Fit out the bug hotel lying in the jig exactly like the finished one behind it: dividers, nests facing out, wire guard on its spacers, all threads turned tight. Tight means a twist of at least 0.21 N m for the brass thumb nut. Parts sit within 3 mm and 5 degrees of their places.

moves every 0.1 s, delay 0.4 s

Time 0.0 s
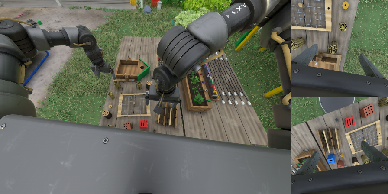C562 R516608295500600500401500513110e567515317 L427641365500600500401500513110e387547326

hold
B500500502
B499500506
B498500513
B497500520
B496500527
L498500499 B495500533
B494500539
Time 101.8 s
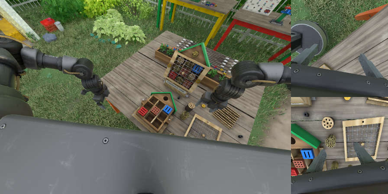C562 R589643305499600500588501452074e639545284 L428657325500600500506500600110e377554320

R528513456e525514443
R528513457e521515438
R529513456e517509436
R529514456
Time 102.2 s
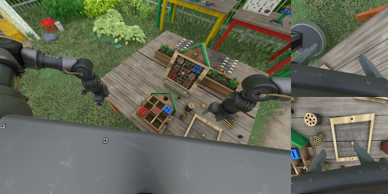C562 R600648289500600500587500452074e647548272 L428657326500600500506500600110e377554320

R528514456
R529514456
R529513456
R528513457
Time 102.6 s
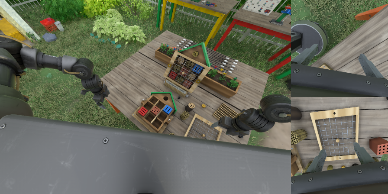C562 R612653271500600500588500452074e656553247 L428656325500600500506500600110e377554320

R528514457
R528516457e493486461
R527517459
R523517467
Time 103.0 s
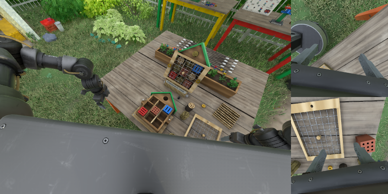C562 R623659253500600500587500451074e657553220 L428656326501600500506500600110e377553320

R516517478e500496499
R508519488e504501516
R502522496e506507525
R500522500e506511524
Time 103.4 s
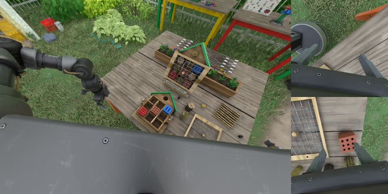C561 R636667235500600500587500452074e654547201 L428656326501600500506500600110e377553320

R499518501e504512521
R499510500
hold
R500500500
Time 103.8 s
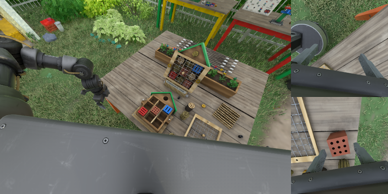C562 R638675231500600500588500452074e656549209 L428657325500600500506500600110e377554319

R500500500500499500470
hold
R500500500500500500500
hold
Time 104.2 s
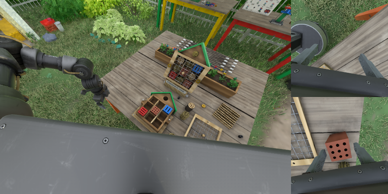C562 R638678231500600500588500452074e657551212 L428656326500600500506500600110e377554320

hold
hold
R500498500
R500490500
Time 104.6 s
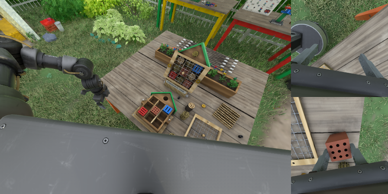C562 R638678231500600500588500452053e657551212 L428656325500600500506500600110e377553320

R499480500
R499475500
R499475500
R500484500
hold
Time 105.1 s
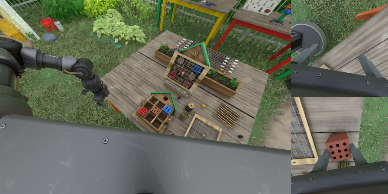C562 R638675231500600500588500452053e656550211 L428656325500600500506500600110e377553319

R500499500
hold
hold
hold
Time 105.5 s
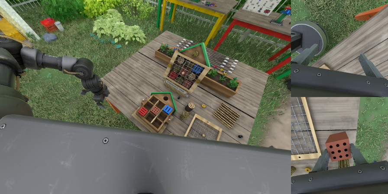C561 R638668232501600500588500452053e655544204 L428656326500600500506500600110e377553320

hold
R499499500
hold
hold
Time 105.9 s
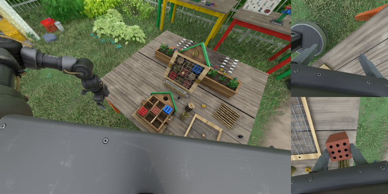C562 R638668232500600500588500452053e655544204 L428656326500600500506500600110e377553320

hold
R499499501
R496500505
R490502512500501500500
R483503522500503500500
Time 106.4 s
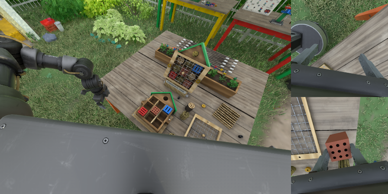C562 R637668231500600500588500452053e655544204 L428656326500600500506500600110e377553320

R478504530500503500500
R473504537500503500500
R468502542500503500500
R465499547500504500500e501524553
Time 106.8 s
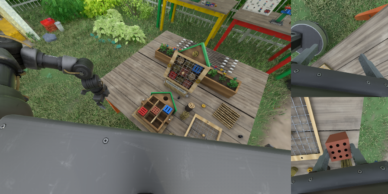C561 R635669235500600500587500451053e655546206 L428656326500600500506500600110e377553320

R463496548500504500500e498520561
R464492550500503500500e494514566
R464488549500503500500e489507569
R463483550e484499572
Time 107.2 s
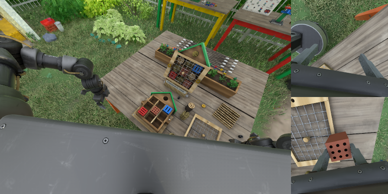C562 R623670250500600500585500447053e657554220 L428656326500600500506500600110e377554320

R465479549500503500500e479492570
R466474549500503500500e477484565
R469468549500504500500e474477558
R474465546500504500500e476470548
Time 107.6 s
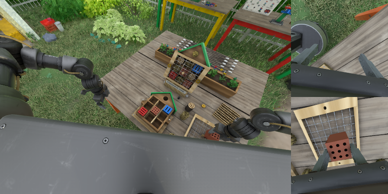C562 R608667271500600500582500443053e655561246 L428656325500600500506500600110e377553320

R480465539501504500500e479468535
R485468531501504500500e484472523
R490474523e487476516
R494482515500502501500e491484509
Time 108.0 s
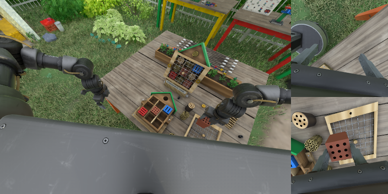C562 R595656291500600499579499439053e645555274 L428657325500600500506500600110e377554319

R497489509e495491504
R499495504500501500500e498496502
Re499500501
R500499499
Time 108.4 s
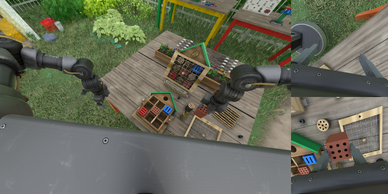C562 R589643304500600500576500435053e638541286 L428656325500600500506500600110e377553320

hold
hold
R489499497
R474500494
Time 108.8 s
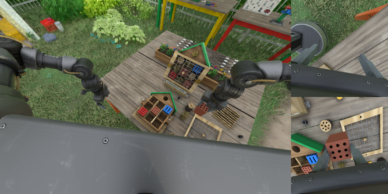C562 R589642305500600500576500435053e637541286 L428656325500600500506500600110e377553319

R460500491e470502532
R451500489e460502539
R447499488e453501541
R447499487e446504540
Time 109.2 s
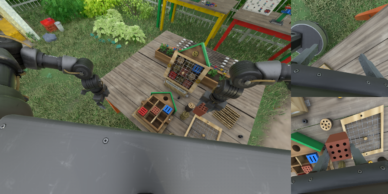C562 R586642304500600500576500435053e636541288 L428656326500600500506500600110e377553320

R448500487e444505536
R448500488e438506533
R448501488e436504528
R447501488e435505523
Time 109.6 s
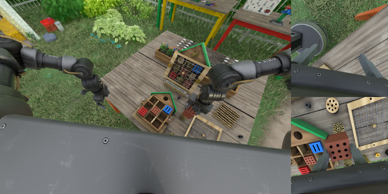C562 R567643300500600500576500435053e621542302 L428657325500600500506500600110e377554319

R448504487e435509518
R449508488e436510513
R453518489
R459526490
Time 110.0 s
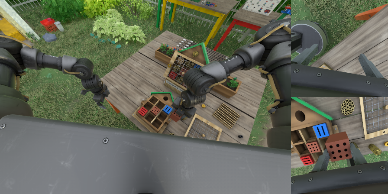C562 R545643295500600500576500435053e596544317 L428656325500600500506500600110e377553320

R472528493
R485526496
R496517499
R500508499
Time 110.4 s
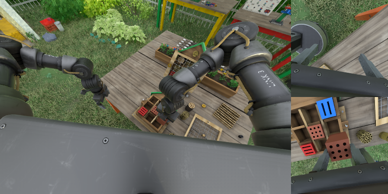C562 R525649291501600500576499435053e570549322 L428656326500600500506500600110e377553320

hold
hold
hold
hold
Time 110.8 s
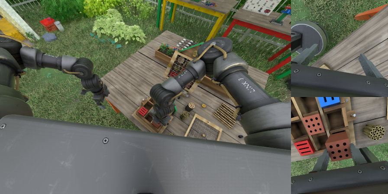C562 R518658289500600500576500435053e561561321 L428656325500600500506500600110e377553319

hold
R502498501
hold
hold
hold
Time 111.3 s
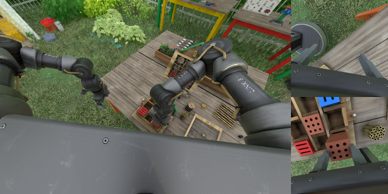C562 R519658289500600500576500435053e561561321 L428656325501600500506500600110e377553319

R500501499
R500504499
R500512499
R500521500
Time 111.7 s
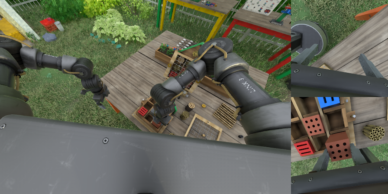C562 R519658289500600500576500435053e562560322 L428656325500600500506500600110e377553319

R500527500
R500528500
R500525500e501519495
R501520500e501514496
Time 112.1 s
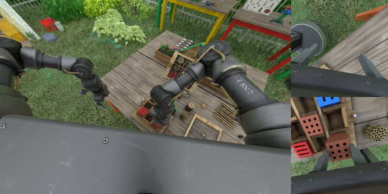C562 R519662289500600500576500435053e562563321 L428656326500600500506500600110e377553320

R500511500e500508497
Re500503499
hold
hold
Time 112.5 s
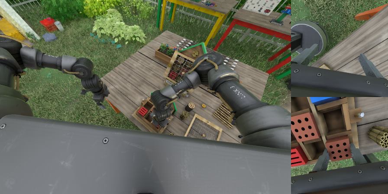C562 R519674289500600500576500435053e563574319 L428656325500600500506500600110e377553319

hold
R500500499500499500510
R500500499500499500503
R500495499
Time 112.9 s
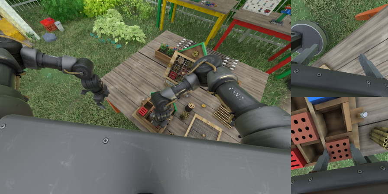C562 R519675289500600500576500435053e563575318 L428656325500600500506500600110e377553319

R501485499500500501500
R507480494499500501500
R518482485498501502500
R528487476497501503515
R534491470496500503500
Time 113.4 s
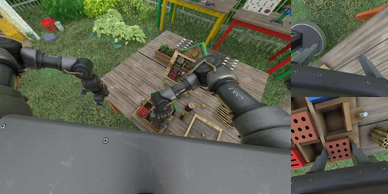C562 R519675289500600500576500436059e563574319 L428656326500600500506500600110e377553320

R537495468496500503500
R538497467496500503500e550517486
R533501471496500503500e551521481
R525507478497500503500e542519480
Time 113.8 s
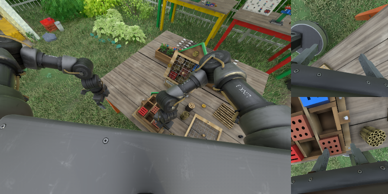C562 R525668283497600498576500435056e570571319 L428656325501600500506500600110e377553319

R515508487
R506505494
hold
R499500500
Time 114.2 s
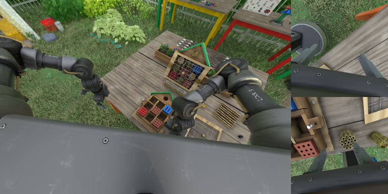C562 R540667270493599492576500435071e589577314 L428657326501600500506500600110e377554320

hold
R500501500
R500509499499500500500
R499518498
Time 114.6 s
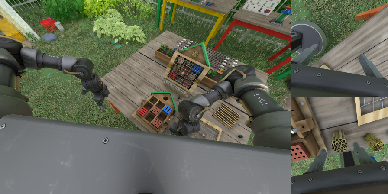C562 R544669267491599491576501435071e595580311 L428657326500600500506500600110e377554320

R498521498e508523486
R498518498e509524484
R499510498e507516489
hold
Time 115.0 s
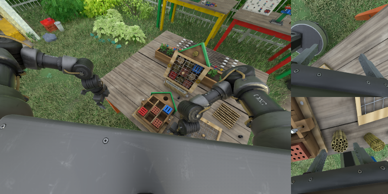C562 R543670267491599490576500435071e596581310 L428657326500600500506500600110e377554320

hold
R500500500500500500472
hold
hold
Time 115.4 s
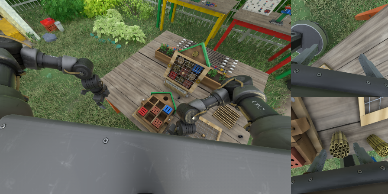C562 R543677266491599490576500435071e599589305 L428656326500600500506500600110e377554320

hold
hold
hold
R500498500
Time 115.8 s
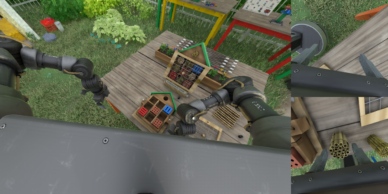C562 R543677266491599490576500435051e599590305 L428656325500600500506500600110e377553320

R501490501500500500490
R502481502
R502476503
R502477502
R501485501
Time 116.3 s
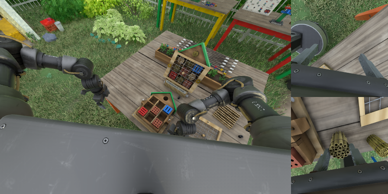C562 R543677266491599490576500435051e599589305 L428656325500600500506500600110e377553320

hold
hold
hold
hold
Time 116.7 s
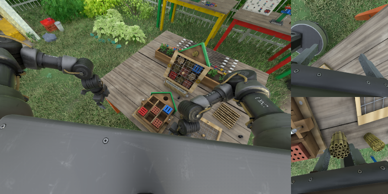C562 R544668267491599490576500435050e598583309 L428656326500600500506500600110e377553320

hold
R499500500
hold
R499500500
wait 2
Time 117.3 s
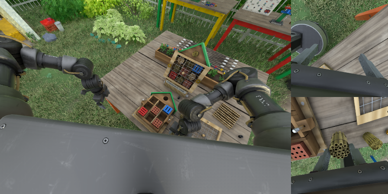C562 R544667267491599490576500435050e598582309 L428656326500600500506500600110e377553320

hold
R496486506500494500500
R491472514501489500500
R482468525501485499500
R475474534500484499500
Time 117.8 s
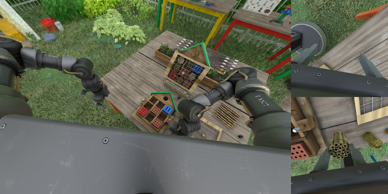C562 R543667267491599490576500435050e597582309 L428656326500600500506500600110e377553320

R471479540500483500500
R471483543500483500500
R471487544501483500500e477474509
R470489544501483500500
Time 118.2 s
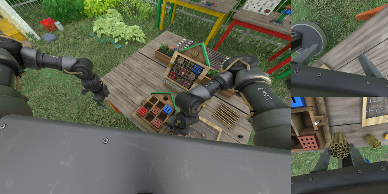C562 R537656276494599489587500451050e588568317 L428656326500600500506500600110e377553320

R468490544501483500500
R468490544500483500500
R469493545500482501500
R470499544500483501500
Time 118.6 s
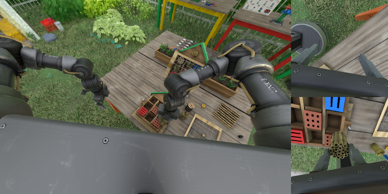C562 R526651292497599489596500471050e581560320 L428657326500600500506500600110e377554320

R471509541500483500500
R475519535500484500500
R484525523500487500500
R493525512501490500500
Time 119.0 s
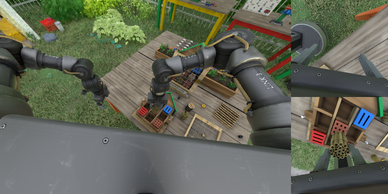C562 R512648313500599487600500498050e567553322 L428657325500600500506500600110e377554320

R499517503501494500500
R501507500
hold
hold
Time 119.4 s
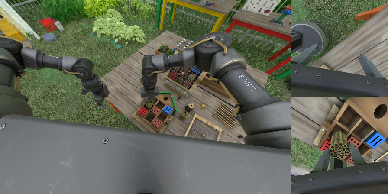C562 R505655323502599486599500516050e556556322 L428657325501600500506500600110e378554319

hold
hold
hold
hold
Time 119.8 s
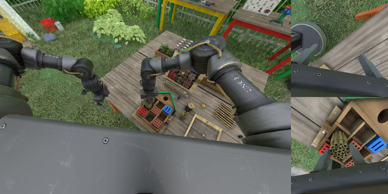C562 R504659324503599487598500520050e553558321 L428657326500600500506500600110e377554320

hold
R501500500
hold
hold
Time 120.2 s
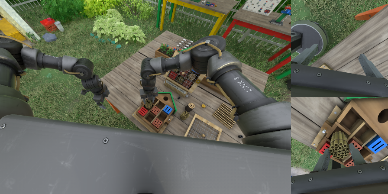C562 R504659324503599487598500519050e553558321 L428657325500600500506500600110e377554320

hold
R500501499
R500503499
R500512500
R500522500
R500528500
R500528500
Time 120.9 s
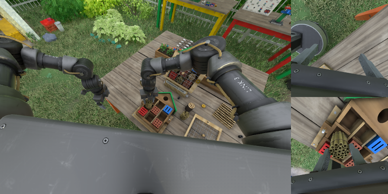C562 R505659324503599487598500519050e554559321 L428657326500600500506500600110e377554320

R501526500
R500520500
R500512500e496505498
hold
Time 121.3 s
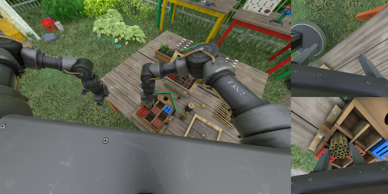C562 R505668324503599487598500519050e552564320 L428657325500600500506500600110e377554320

hold
hold
R500500500500499500510
R500500500500499500506
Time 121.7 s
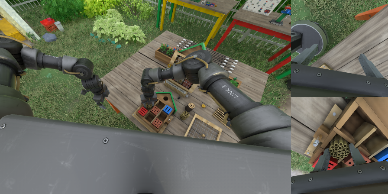C562 R505675324503599487598500519050e550570319 L428657326500600500506500600110e377554320

hold
hold
R501495499
R503486499
R513482497501498501500
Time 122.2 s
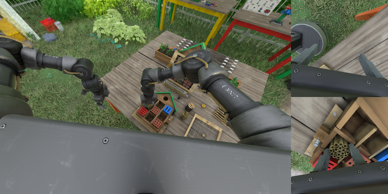C562 R505675324503599487598500520056e550570319 L428657325500600500506500600110e377554320

R529485493501495501500
R543490490502493501515
R550493487502492501500
R552495486502492502500
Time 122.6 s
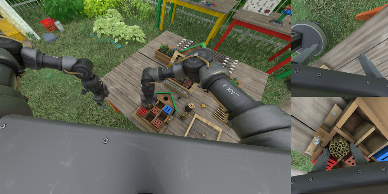C562 R506672323503599488598500521056e553566320 L428657325501600500506500600110e377554319

R553497486502492502500
R553498487502492501500
R553498487502491501500e554499487
R552499486502491501500e555501483
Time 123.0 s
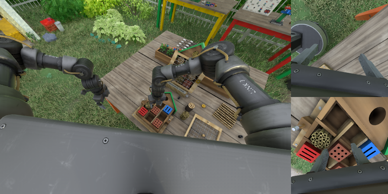C562 R520668320502600491596500529068e567563321 L428657325501600500506500600110e377554319

R553499486502492501500e553498480
R553500486502492501500e555499475
R552501487503492501500e556505468
R547504488502492500500e549505469
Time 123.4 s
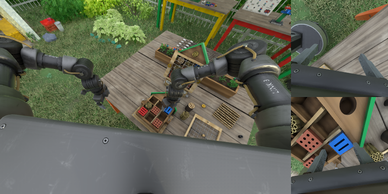C562 R545666313501600495591501542071e596560316 L428657325501600500506500600110e377554320

R537507491502494500500e536507473
R523508494501496500500e523508481
R511504497
R502501500
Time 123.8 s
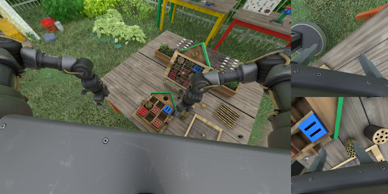C562 R567667308500600498585501552071e618561304 L428656325501600500506500600110e377553319

hold
hold
hold
hold
